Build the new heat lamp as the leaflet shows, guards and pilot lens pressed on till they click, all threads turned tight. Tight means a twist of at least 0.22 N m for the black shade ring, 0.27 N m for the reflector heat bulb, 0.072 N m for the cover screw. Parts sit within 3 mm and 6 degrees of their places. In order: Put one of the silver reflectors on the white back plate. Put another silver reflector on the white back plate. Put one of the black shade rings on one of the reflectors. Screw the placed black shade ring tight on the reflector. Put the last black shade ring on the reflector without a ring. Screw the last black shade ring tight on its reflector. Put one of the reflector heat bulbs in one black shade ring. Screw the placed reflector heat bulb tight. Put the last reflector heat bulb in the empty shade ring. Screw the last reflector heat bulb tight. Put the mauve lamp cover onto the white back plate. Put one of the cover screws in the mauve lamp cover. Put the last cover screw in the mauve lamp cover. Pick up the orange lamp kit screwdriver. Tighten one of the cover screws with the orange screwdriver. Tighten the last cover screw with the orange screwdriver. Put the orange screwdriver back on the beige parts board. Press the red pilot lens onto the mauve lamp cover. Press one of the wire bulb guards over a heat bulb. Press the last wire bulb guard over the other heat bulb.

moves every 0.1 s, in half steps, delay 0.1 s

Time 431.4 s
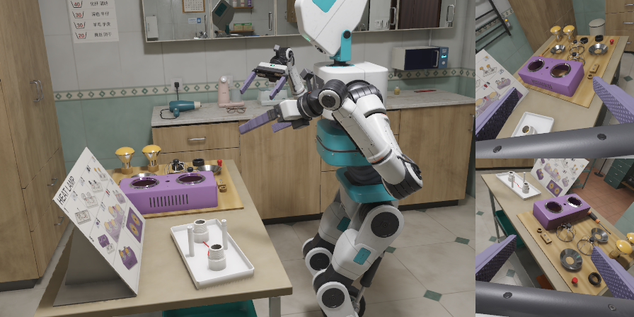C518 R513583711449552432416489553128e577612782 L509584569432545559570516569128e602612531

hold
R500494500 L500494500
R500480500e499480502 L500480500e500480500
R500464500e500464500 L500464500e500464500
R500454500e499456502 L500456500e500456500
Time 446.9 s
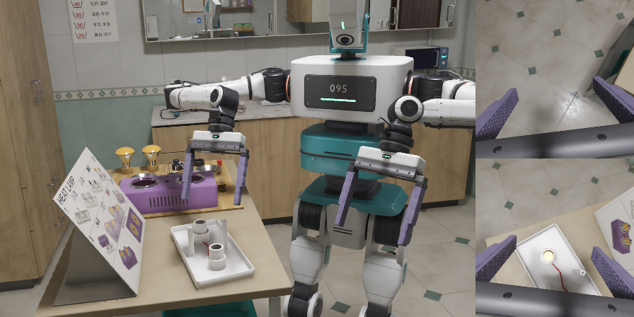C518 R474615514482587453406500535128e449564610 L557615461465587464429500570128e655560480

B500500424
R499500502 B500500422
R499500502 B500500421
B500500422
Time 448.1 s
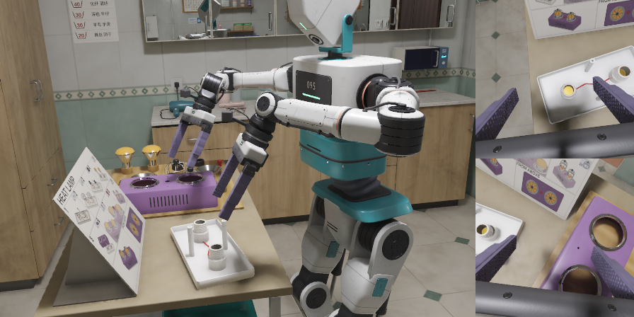C518 R447615598457587473447500585128e487564690 L481615506451587493486500599128e570560461

B500500474
R501500498 L502500499 B500500484
R499500496 L503500497 B500500493
hold
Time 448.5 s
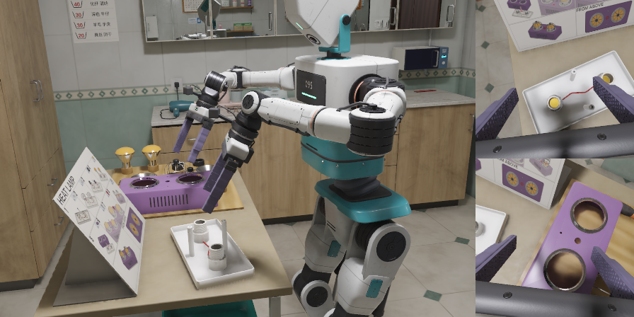C518 R448615609455587477455500589128e495564697 L474615515450587497495500600128e559560462

R500500500
R499500502500498500500
hold
R500500500
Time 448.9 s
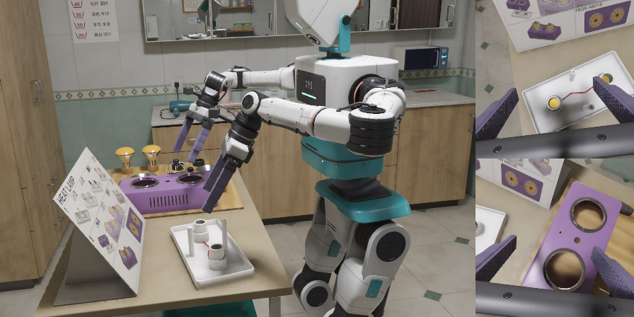C518 R448615609455587477454500589128e495564697 L474615515450587497495500600128e559560462

hold
hold
R507502527500510500500 L508492479500494500500
R515504554500522500495 L516484455500486500500
R519506576500530500500 L524474434500478500500
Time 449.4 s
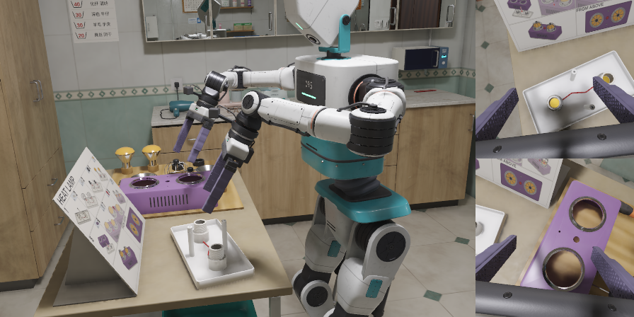C518 R449615613454587479459500591128e498565701 L475614511450587496492500600128e562560461

R517510590501534498500 L528470418500472500500
R516512595501536498500 L530468411500470500500
R515512597501536498500 L533466409500470500500
R515516597501536498500 L533466407500470500500
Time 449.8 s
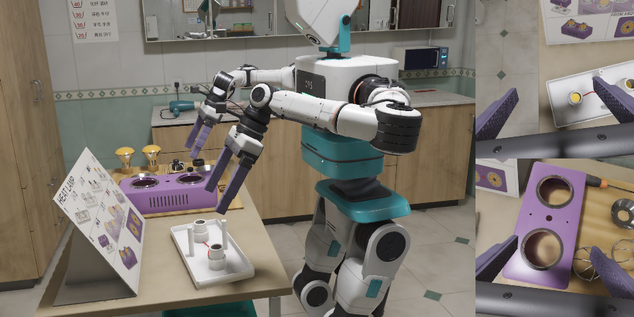C518 R452617633451587491484501599123e509564712 L481607494452587486471500596128e574558458

R513520597501538498500 L533468407498470499500
R514522595501538498500 L532468411498470499500
R514524593501536498500 L528470418500472500500
R517530591501536498500 L523476436500478500500
